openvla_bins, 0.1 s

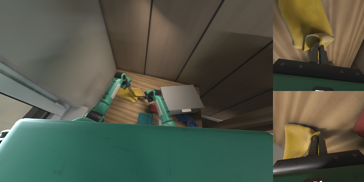R 85 70 957, -39 22 90, 40 91 -5, 4. L -70 -35 926, 31 39 87, 56 -81 17, 4. Base. Head 3 58. Camera 1702, 0 -53 -85

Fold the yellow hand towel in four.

127 124 123 135 127 115 15 125 125 123 129 129 126 13 128 128 128 128 128
